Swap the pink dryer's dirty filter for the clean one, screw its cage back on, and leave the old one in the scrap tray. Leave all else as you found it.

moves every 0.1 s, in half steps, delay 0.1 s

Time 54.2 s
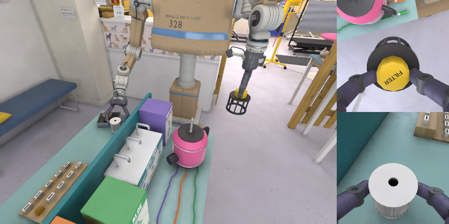C537 R436642419498557418400500502051t500466646i500533646e446587532 L569575387500600500549500587036t500527646i500475646e611490419

R540400485500484500500e471494494
R539398483500484500500e470492481
R541396482499482498500e465492470
R544398483499482498500e462490455
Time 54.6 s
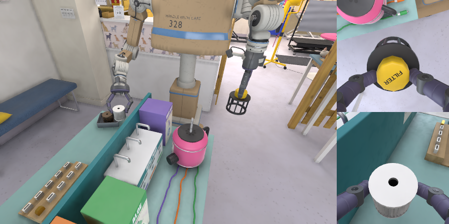C537 R445618416508557418400500490051t500466646i500533646e441586531 L569575387500600500549500587036t500527646i500475646e610490419

R548402483500482500500e459488440
R557408478500480500500
R566422474500480500500
R579436469499480498500
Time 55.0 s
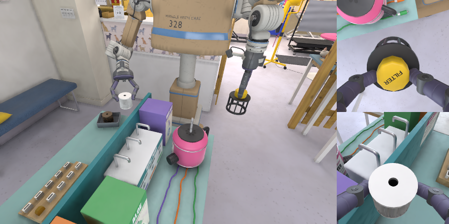C537 R457598411519557420403499477051t500466646i500533646e433583520 L569575387500600500549500587036t500527646i500475646e610490419

R591456464501480497500
R597474463502480499500
R601486463500482500500
R603494461500482500500
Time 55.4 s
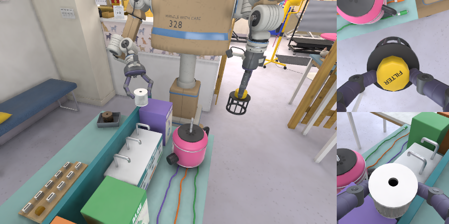C537 R477590403530557423407500463051t500466646i500533646e436581502 L569575387500600500549500587036t500527646i500475646e611490419

R601498463500482500500
R599500464499484498500
R601502463499484498500
R599502464499484498500
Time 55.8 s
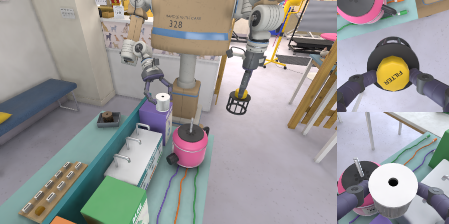C537 R499590395540557428412500452051t500466646i500533646e448580490 L569575387500600500549500587036t500527646i500475646e611490419

R597500463499484498500e540476450
R590500467498484501500
R572500473498488501500
R551500481499492498500
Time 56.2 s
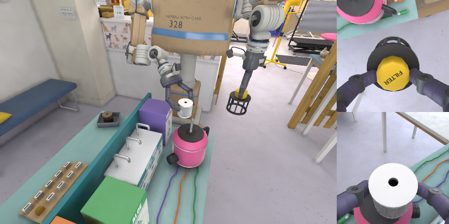C537 R521591387548557433419499442051t500466646i500533646e458576480 L570575387500600500549500587036t500527646i500475646e611490419

R530498491
R509498499499498498500
R499496503
hold
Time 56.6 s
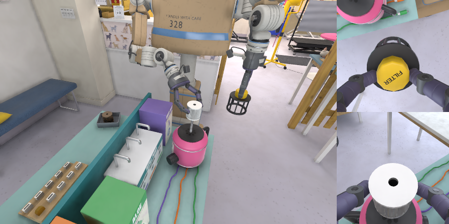C537 R527591384550557435421500439051t500466646i500533646e462573476 L570575387500600500549500587036t500527646i500475646e611490419

hold
R498506501
R498516501
R499518503
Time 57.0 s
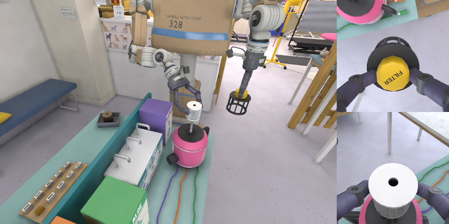C537 R527593384550557435421500439051t500466646i500533646e462573477 L570575387500600500549500587036t500527646i500475646e611490419

R499518503
R498524504
R498530504
R498544504
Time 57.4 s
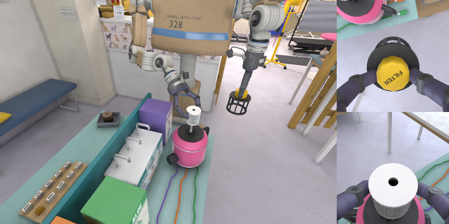C537 R527598384550557435421500439051t500466646i500533646e462574478 L570575387500600500549500587036t500527646i500475646e611490419

R498554504e497502502
R498548504
R498536504
R499526503
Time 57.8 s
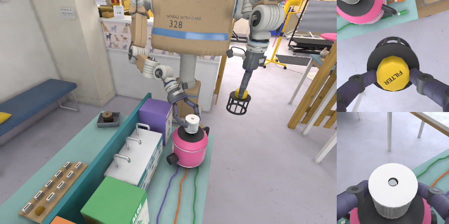C537 R526609384550557435421500439051t500466646i500533646e461575479 L569575387500600500549500587036t500527646i500475646e611490419

R499516503
R498506504
hold
hold
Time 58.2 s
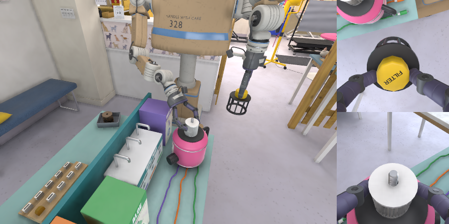C537 R526613384550557435421500439051t500466646i500534646e462576480 L570575387500600500549500587036t500527646i500475646e611490419

Rt500507499i500490499
Rt500502500i500496500
Rt500499500i500501500
R499498503t500497500i500503500
Rt500495500i500505500
Rt500495500i500505500
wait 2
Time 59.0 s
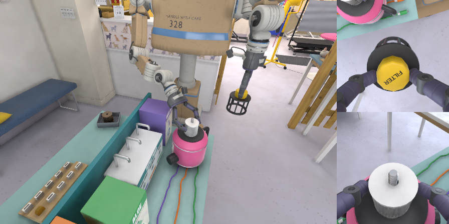C537 R527613384550557435421500439061t500461646i500538647e462576480 L570575387500600500549500587036t500527646i500475646e611490419

R497494507t500496500i500505500 L496498505
R491486512t500496500i500504500 L480500502500496500500
R485474521 L461504500500494500500
R470458532 L433508498500490500500
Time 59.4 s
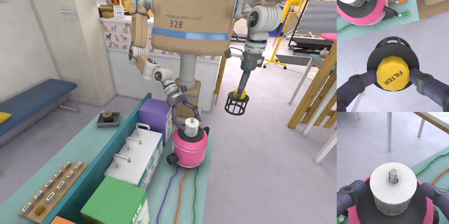C537 R526611386550557435421500439070t500456646i500543647e461576481 L567576387500600500547500588036t500527646i500475646e609490419

R455448538500502500500 L410512498500486500500
R434452530500508500500 L396514497497482499500t500486495i500519494
R414462517500512500500e455502518 L393516497497482499500t500487496i500517495e386522505
R406474510500512500500e450498514 L399516495498482501500t500486495i500519494e386526517
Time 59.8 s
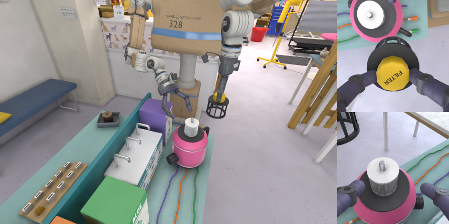C537 R516602391548557433419500442071t500456646i500543647e454580487 L550578386500600500539499592036t500527646i500474646e591494417

R405478508500512500500e452496513 L408514495498484501500t500484495i500522493e389532525
R408482506500510500500 L426510498498488501500i500524492
R420486506500506500500 L453504500498492501500t500484495
R440488506500506500500 L479500501t500486496i500520494
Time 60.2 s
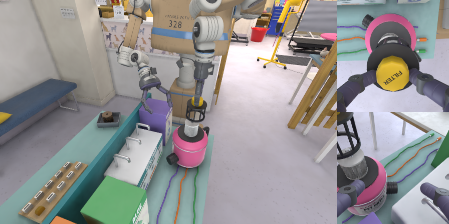C537 R495598392542556429414500449071t500456646i500543647e443579491 L530582384501600501527499596036t500526645i500474646e568500421

R462490502 Lt500491498i500512497
R482494501501502502500 L507498503t500493498i500510497
hold
hold
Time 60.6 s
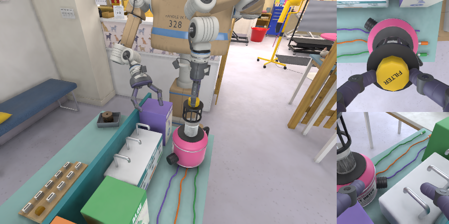C537 R485597393540557428413500451071t500456646i500543647e439578492 L526583384500600500526500597037t500527646i500474647e564501423

hold
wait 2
R505496501 L508498505
hold
L508496505
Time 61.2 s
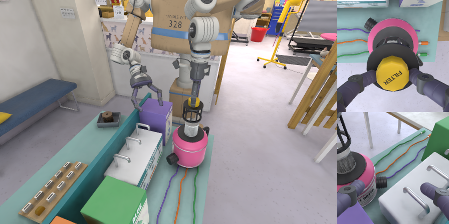C537 R485597393540557428413500452071t500456646i500543647e439578492 L527583384500600500526500597037t500527646i500473646e565501423

hold
hold
L505514504
L505532504
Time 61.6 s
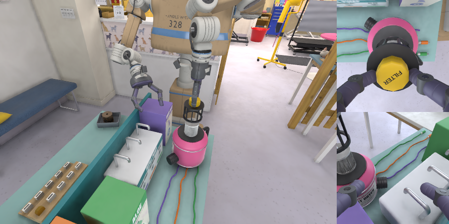C537 R485596393540557428413500451071t500456646i500543647e439578492 L527582384500600500526500597037t500527646i500473646e565501422

L505548504
L505556504
L505546504
R504496502 L503532505t500491498i500514497
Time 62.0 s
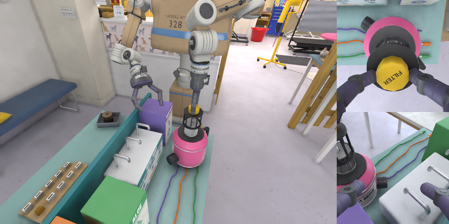C537 R485596393540557428413500451071t500456646i500543647e439578492 L527593384500600500526500597037t500527646i500473646e565507421

L503522505t500493498i500511497
L503518505
L505516504
L505516504500506500500
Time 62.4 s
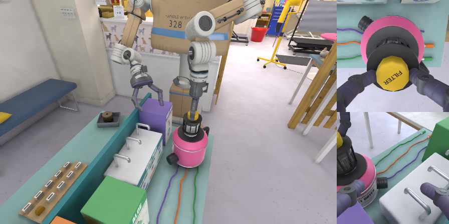C537 R486596393540557428413500451071t500456646i500543647e439578492 L527599384500600500526500597037t500527646i500474646e565512421

L503508505500542500500
L503500505498582501500
L503498505501598502500t500491498i500514497
L503498505500602500500t500490497i500517495e495500503
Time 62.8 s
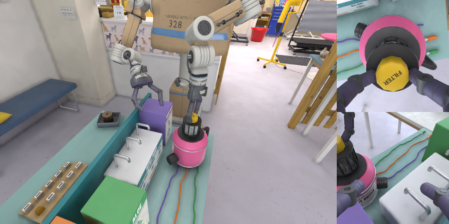C537 R486596393540557428413500451071t500456646i500543647e439578492 L527601384500600499554500584037t500526645i500473646e565511421

L504498507500602500500t500489497i500520495
L504498507500602500500t500487496i500522493e495508503
Re498496497 L504498507502604499500t500486495i500525492e490512503
L505500509502602499500t500485495i500526491e490512503
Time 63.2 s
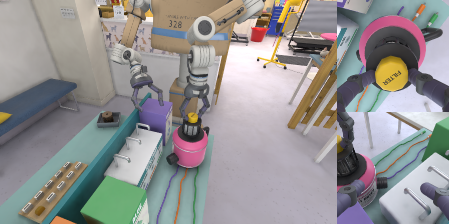C537 R486596393540557428413500452071t500456646i500543647e439578492 L527601383500600499598500522036t500525645i500473646e565511421

L505498509500604500500e497508502
L507498508500602500500i500524492e497506502
L507498508499602498500e493502504
L507498508499602498500e492506502
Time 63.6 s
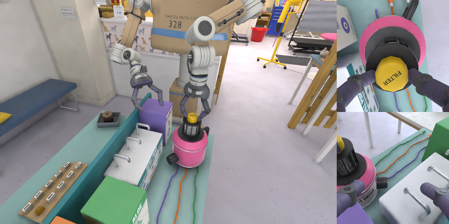C537 R485596393540557428413500452071t500456646i500543647e439578492 L527602383499600500585500447036t500525645i500473646e565511421

L510498508502600499500i500525492e492510502
L509498507502602499500e490508503
L509498507499602498500e492506502
L510498505499602498500e492504502
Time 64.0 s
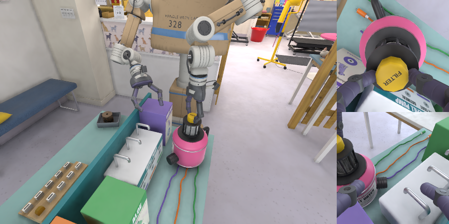C537 R485596393540557428413500452071t500456646i500543647e439578492 L527602383499600500524500403036t500525645i500473646e565511421

L510500505500602500500e496504505
L512498504500602500500e498508501
L511498503499600498500e493508504
L510500501499600498500e492502502
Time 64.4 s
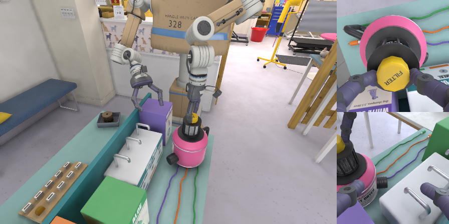C537 R485596393540557428413500452071t500456646i500543647e439578492 L527602384499600500449500414036t500527646i500475646e565511421

L510498501500604500500e495502503
L510498501500602500500e496508500
L507500500498600501500e498508501
L507498500498600501500
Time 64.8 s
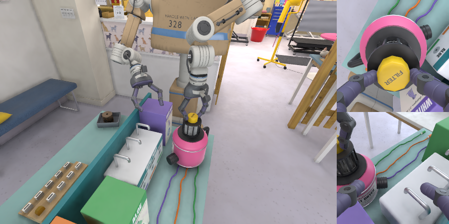C537 R485596393540557428413500452071t500456646i500543647e439578492 L527602384500600501403500475036t500527646i500475646e565511421

L507498500499604498500e490504503
L505498501499602498500e490510503
L505498501500600500500
L505498501500594500500
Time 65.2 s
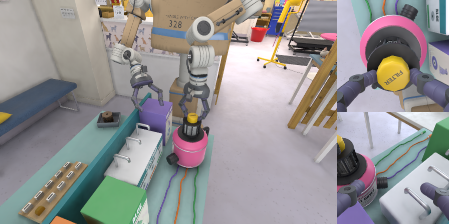C537 R486596393540557428413500451071t500456646i500543647e439578492 L527602384500600500409500541035t500527646i500475646e565511421

L504498502500558500500
L504498502500520500500
Lt500488497i500515496
Lt500493498i500509498
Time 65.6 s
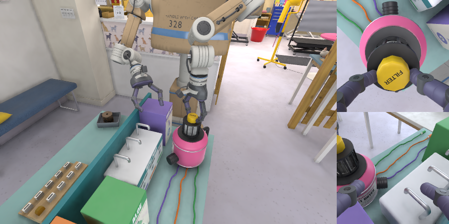C537 R486596393540557428413500451071t500456646i500543647e439578492 L528602384500600500444500583035t500527646i500475646e565508421

Lt500494498i500508498
L502500503500498500500t500498499i500503499
L502500503500496500500t500501500i500499500
L502498503498492501500t500503500i500498500
L500498504498480501500t500504500i500496500
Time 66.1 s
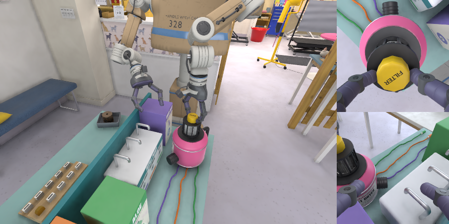C537 R486596393540557428413500451071t500456646i500543647e439578492 L527602384501600500443500582038t500528645i500474646e564509421

L500498504501446502500t500505500i500494500
L503498505501412502500t500502500
L505498504500398500500i500498500
L505496504500394500500
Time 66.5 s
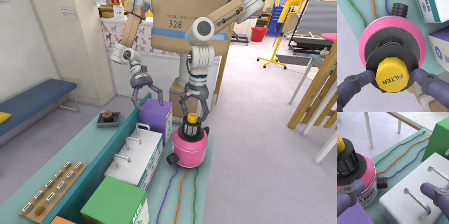C537 R486596393540557428413500451071t500456646i500543647e439578492 L527602384500600500416500554049t500533645i500468647e565511421

L503496505500394500500
L503498505500396500500
L503500505500396500500
L503498505500394500500e488514507
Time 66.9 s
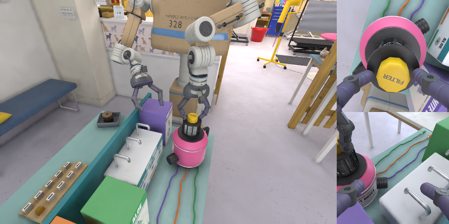C537 R486596393540557428413500451071t500456646i500543647e439578492 L527602384500600500403500477049t500533645i500468647e565515421

L504496507502396499500e490500506
L505496504500398500500e493502504
L505496504499396498500e491502505
L506498506500392500500
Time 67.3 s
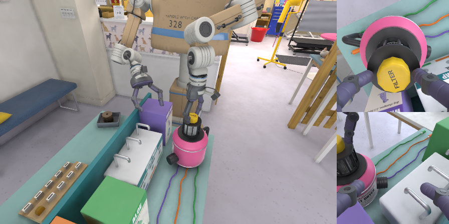C537 R486597393540557428413500451071t500456646i500543647e439578492 L527602384500600500447500415049t500533645i500468647e564516421

L506498506500394500500e495506503
L505498504500394500500e491502505
L503496505500394500500e493498504
L504496507500396500500
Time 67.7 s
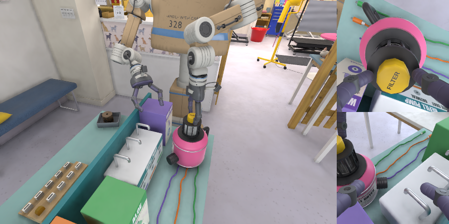C537 R486596393540557428413500451071t500456646i500543647e439578492 L527602384500600500516500401049t500533645i500468647e563516421

L505498504500396500500e493504504
L505498504500394500500
L505496504500396500500e495502503
L504498507500396500500
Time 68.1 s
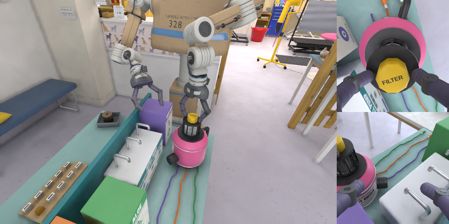C537 R486596393540557428413500451071t500456646i500543647e439578492 L527602384500600500587500451049t500533645i500468647e563516422

L506498506500396500500e498500501
L504498507498396501500e503500498
L505496504498392501500e502500499
L505498504500398500500t500496501i500505500
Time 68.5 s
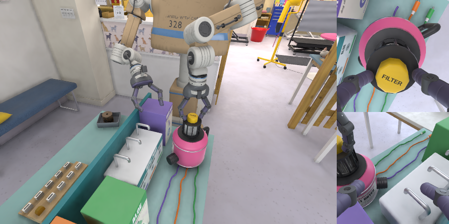C537 R486596393540557428413500451071t500456646i500543647e439578492 L527602384500600500596500527049t500533645i500468647e563516421

L505496504500422500500e493502504
L504498507500448500500t500496500i500505500
L506498506500472500500t500495500i500505500
L505498504500490500500t500495500i500501500
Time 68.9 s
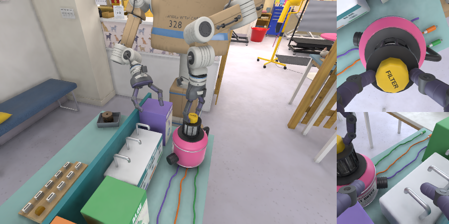C537 R486596393540557428413500451071t500456646i500543647e439578492 L527602384500600500563500577041t500529646i500472647e563516422

Lt500499500i500502500
L505498504500508500500t500494498i500511497
L503498505501546502500t500487496i500521494
L503496505499586503500t500483494i500526491
